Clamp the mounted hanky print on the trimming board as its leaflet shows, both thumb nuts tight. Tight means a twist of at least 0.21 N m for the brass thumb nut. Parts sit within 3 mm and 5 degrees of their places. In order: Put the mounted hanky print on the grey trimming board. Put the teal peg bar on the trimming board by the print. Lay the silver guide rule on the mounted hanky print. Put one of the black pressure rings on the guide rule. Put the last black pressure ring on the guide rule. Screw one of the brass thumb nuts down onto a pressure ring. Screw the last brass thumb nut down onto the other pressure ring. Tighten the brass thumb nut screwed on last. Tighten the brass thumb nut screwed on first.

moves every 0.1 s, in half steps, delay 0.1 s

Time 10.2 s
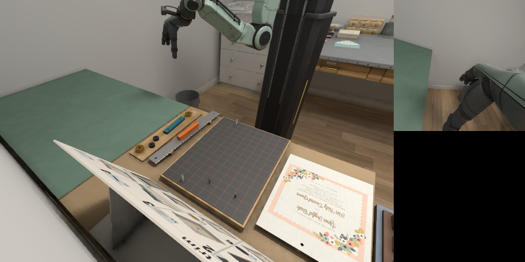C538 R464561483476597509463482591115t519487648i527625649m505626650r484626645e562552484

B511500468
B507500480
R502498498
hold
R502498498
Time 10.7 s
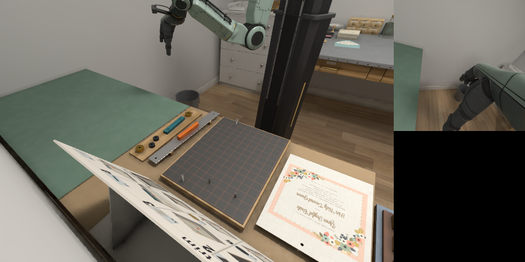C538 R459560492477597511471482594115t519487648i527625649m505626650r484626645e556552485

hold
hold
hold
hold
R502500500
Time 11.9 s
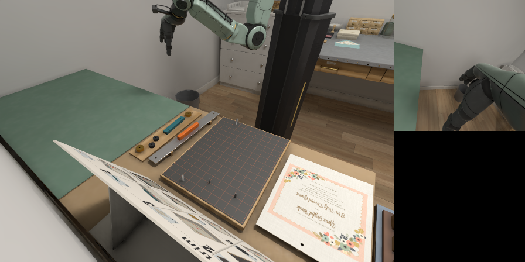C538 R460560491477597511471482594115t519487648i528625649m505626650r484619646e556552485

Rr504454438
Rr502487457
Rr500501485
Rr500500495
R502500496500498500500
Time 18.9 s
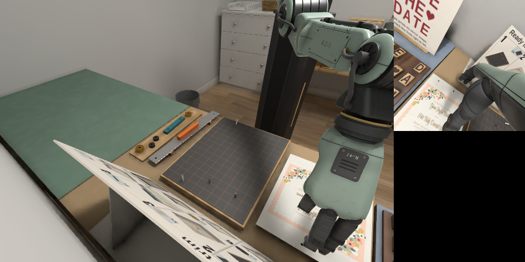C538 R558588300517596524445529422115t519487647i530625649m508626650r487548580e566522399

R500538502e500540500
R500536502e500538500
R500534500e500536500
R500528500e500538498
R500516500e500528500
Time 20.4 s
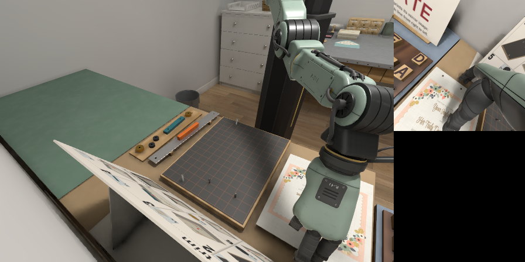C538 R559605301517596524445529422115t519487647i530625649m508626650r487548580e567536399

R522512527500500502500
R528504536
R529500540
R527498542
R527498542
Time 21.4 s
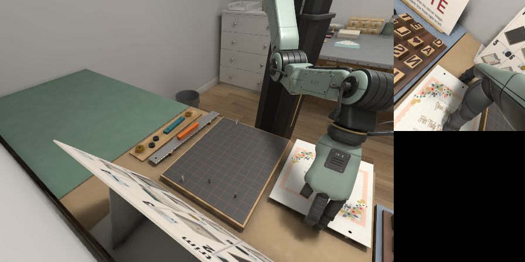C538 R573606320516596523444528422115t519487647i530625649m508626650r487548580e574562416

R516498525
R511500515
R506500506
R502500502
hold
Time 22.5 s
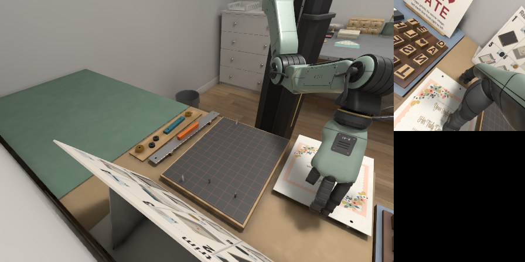C538 R577601325512598517443521420115t519487647i530625649m508626650r487548580e577567422

R529464542473500518500t500508501i500489501m500492500
R535474552473500520500t500510501i500489500m500490500
R538484557473500520500t500510501i500490500m500489500
R542492559471498522500t500507500i500490500m500489500
R542498561471500522500t500505499i500490500m500489500
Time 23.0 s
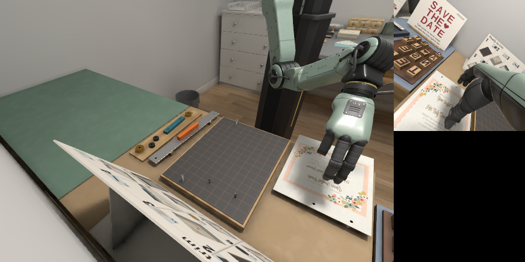C538 R585593337494599491442489419092t520500651i530609650m508613650r487548580e583580440

R542502563473500520500t500503498i500489500m500489500
R542502563473500520500t500506499i500490500m500489500
R542502563471500522500t500508500i500489500m500488500
R544502561471498522500t500510500i500489500m500488500
R544504561471498520500t500511500i500489500m500488500
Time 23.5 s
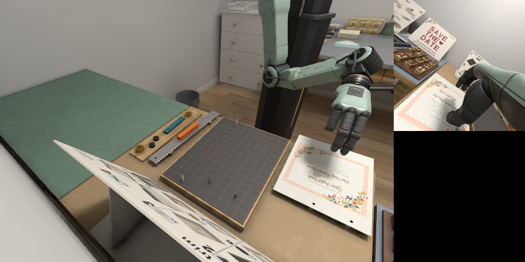C538 R595593353474590464448456427066t520509649i530592650m508595650r487548580e585590465

R542506561471500520500t500511500i500489500m500489500
R540508559471500520500t500511500i500494500m500489500
R537514552471500522500t500511500i500495500m500495500
R533526546471500522500t500511500m500496500
R529534540473500520500t500503500m500499500
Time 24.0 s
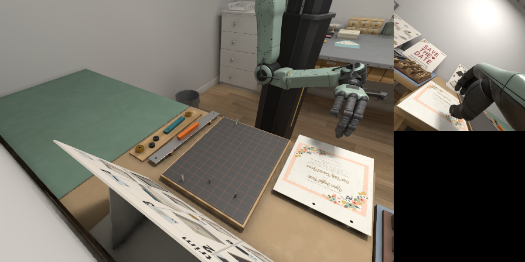C538 R606594367458569441460428443036t520525649i530580650m508580650r487548580e581593481

R526540536473500520500t500507499i500495499m500495499r500500499
R524544534471500520500t500501500i501500500m500499500r500501500
R522546531471500520500t500504500r500500501
R518548525473500520500t500507499i500498499m500498499r500500499
R513550517479498517500t501517496i499492498m500493497r500500496
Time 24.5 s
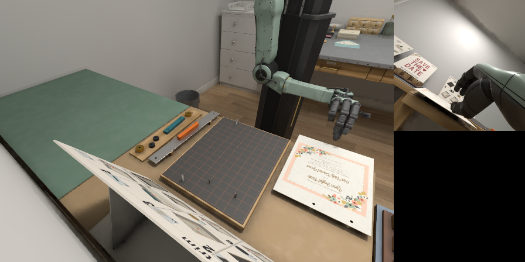C538 R612603376448541426476409466028t520531649i531578650m508578650r487549580e579594485

R506550506483500513500t500501500i500501500m500501500r500499500
R500538500487500509500r500500502
R498526498494500506500
hold
R500504500
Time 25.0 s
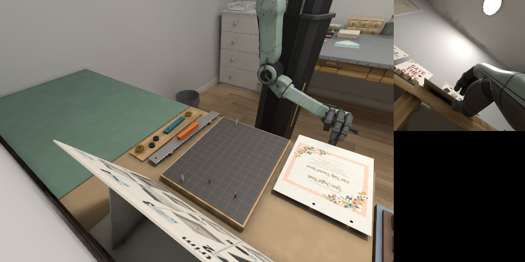C538 R613613377445526421485403479025t520534648i531579650m508578650r487548580e584593481

hold
R500500500
hold
hold
R496500496
R495500492
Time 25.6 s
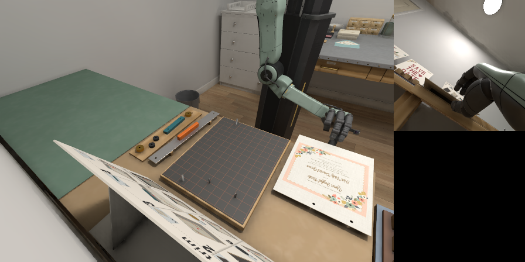C538 R613613377445526421485404478026t520534648i531579650m508578650r487548580e584593481

R489502483
R485502477
R484500475
R484500475498502500500t500502500i500498500m500499500
R487500481t500505500i500495500m500496500
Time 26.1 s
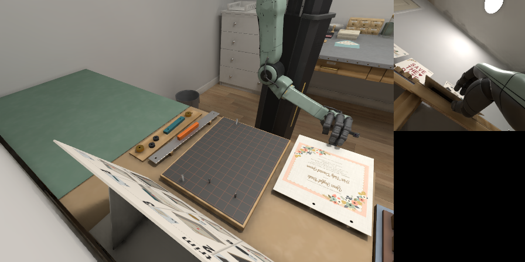C538 R609613372444526421485404478026t520534648i531579650m508578650r487548580e585593479

R491500487i500495500
Rt500504500i500495500m500495500
Rt500504500i500495500m500495500
Ri500495500
Rt499503500i500494500m500495500
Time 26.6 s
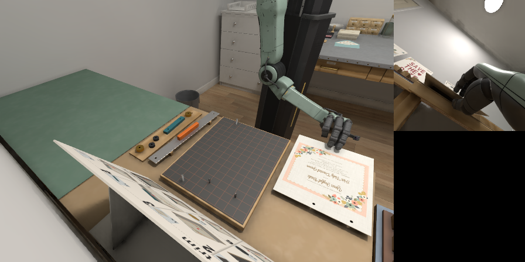C538 R607613369444526421485403479014t520539648i531572650m508573650r487548580e585593478

Rt499504500i500494500m500495500
Ri500494500m500495500
Rt500504500i500498500m500495500
Rt500504500i499500499m500495500
Rt500504500
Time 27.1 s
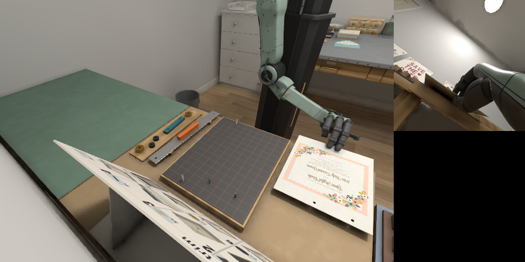C538 R607613369444526421485403479002t519544649i531565651m508566650r487548580e585593478

Rt501504499i499496499m500498499r500500499
Rt501512496i499492498m499494496r500500497
Rt502519492i498488496m499490494r500500496
R500498500t502521491i497488496m499489494
R500490500t502521491m499489494r500500496
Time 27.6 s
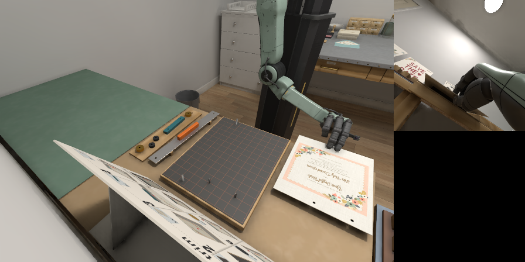C538 R607613369444526421485403479000t520547648i531564650m508564650r487549578e585593478

R500480500498500502500t502521492i497488496
R500462498494500506500m499490495r500500497
R498448498490500507500r500501497
R498440500488500507500
R498434500488500507500r500501497
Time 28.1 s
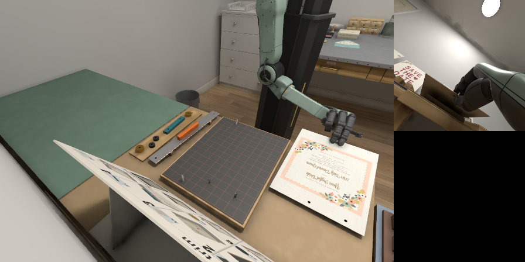C538 R607605369443521420488402483000t519547648i530562650m509563649r487549573e583593479

R498432498487500509500
R498434498487500509500r500501497
R496438500487500509500
R488442501490500507500
R470456506492500505500i498488495r500501499
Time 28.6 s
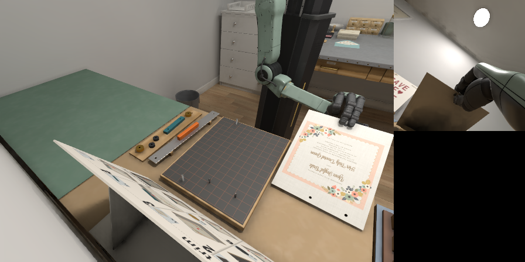C538 R607587369442507419496400494000t519548648i530563650m509563650r487550569e581593481

R449472511492500505500
R431488516
R419498519496500502500
R417500519
R417500519498500502500
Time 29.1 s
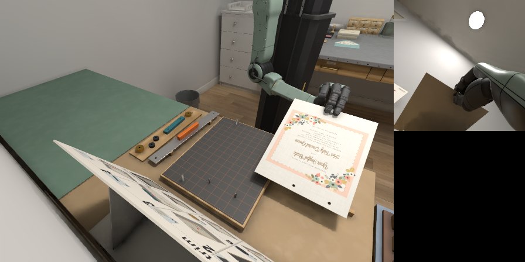C538 R591580372442502419499400499000t520548648i531562650m509564650r487551568e572594490

R417502519496500502500
R416502521
R416500521498502502500
R417500519498502502500
R417500519
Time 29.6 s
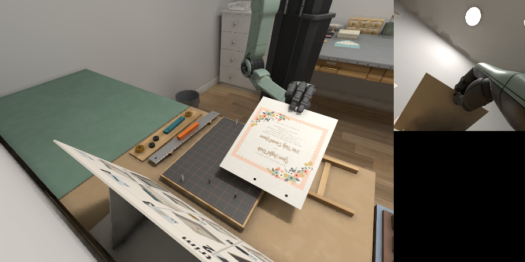C538 R568580377442500418500400500000t520548648i531562650m509564650r487551568e567593504

R417502519496500502500
R421502519
R427500517498502502500
R445500512t503519493m498489494
R465500508
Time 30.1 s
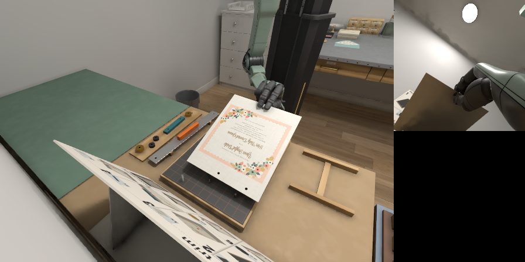C538 R546580382442498418501400502000t520548648i531562650m509564650r487551568e571592514

R486502503
R496504500
R500504500
R500502500
R500502500
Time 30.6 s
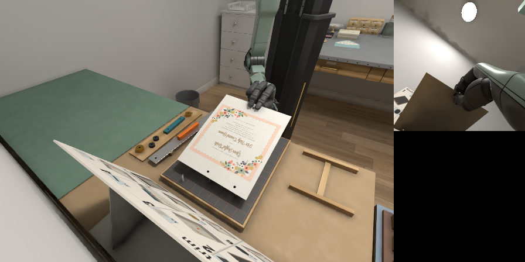C538 R541581383442497419502400502000t520548648i531562650m508564650r487551568e573592514

R500502500
hold
hold
hold
R500504500498500500500
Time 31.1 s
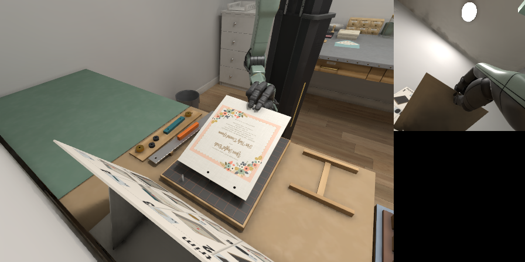C538 R541581383442497419501400502000t520548648i531562650m508564650r487551568e573592514

R498510498496498498500i496488495
R496518498496498498500
R496522500496498496500
R498520500
R498516498498500498500
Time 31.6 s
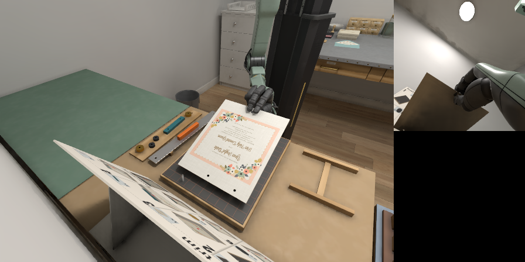C538 R541585383443496418499400505000t519548648i530563650m508564650r487551568e573592512

R500514498
R500512500
R500512500
R500510500
R500508500
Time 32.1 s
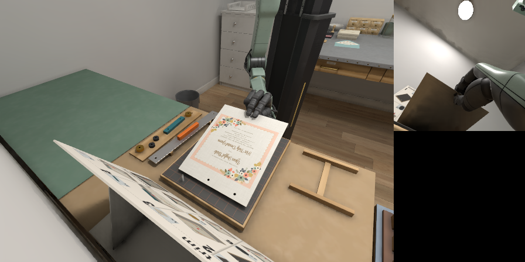C538 R541589382443496418498400506000t519548648i530563650m508564650r487551568e573592511

R500506500
hold
Rt503518493i498487494
hold
hold
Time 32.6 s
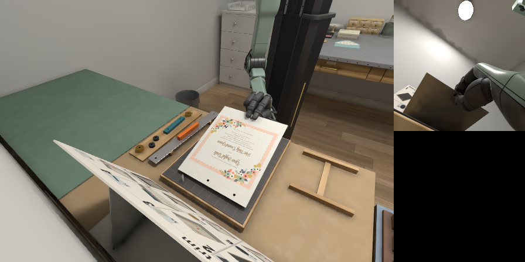C538 R541590382443496418498400506000t519548648i530562650m508564650r487551568e573592510

R500494500
R500486500
R500480502
R500478502
R500480500
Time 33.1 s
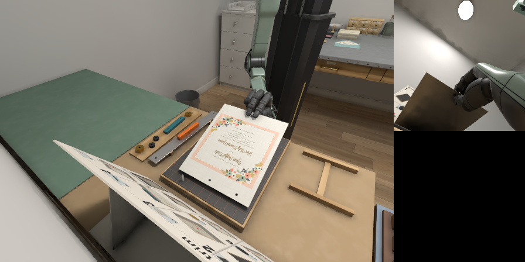C538 R541587382443497418498400505000t520548648i531562650m508564650r487551568e573592511

R500484500
R500490500
R500496500
R500498500
hold
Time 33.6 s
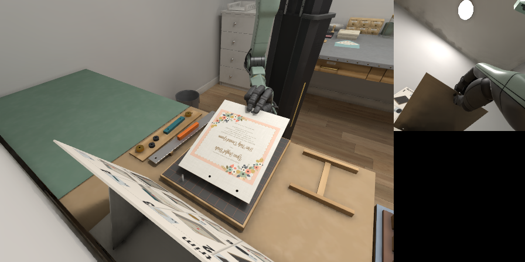C538 R541584382443497418498400505000t520548648i531562650m508564650r487551568e573592512

hold
R500500500
R500502500
R502504502
R502506502
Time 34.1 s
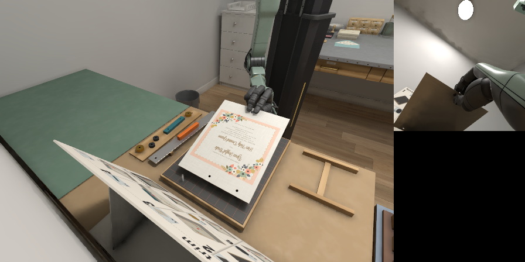C538 R541584382443496418498400506000t520548648i531562650m508564650r487551568e573592512

R502508502500502500500
R500508502
R500508502
R500508502498500498500
R502510500
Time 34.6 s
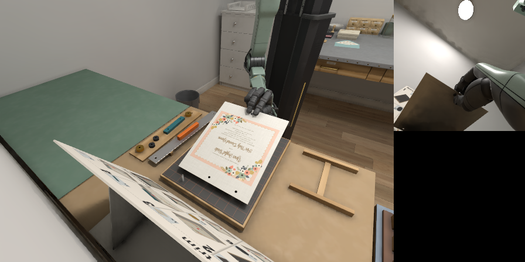C538 R541586383442497419498400506000t520548648i531562650m508564650r487551568e572592512

R502510500
R500510500
R500512500
R500512500
R500512500
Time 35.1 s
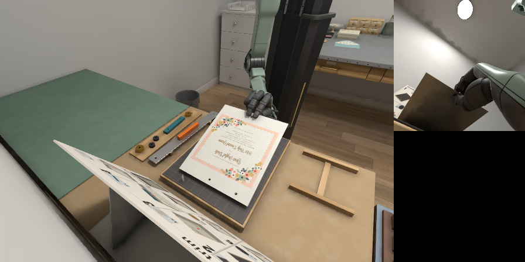C538 R541590383442497419497400506000t520548648i531562650m508564650r487551568e572592511

R498510498
R498508498
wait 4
R498500498
hold
R500502500t503517494i496486494m499488494
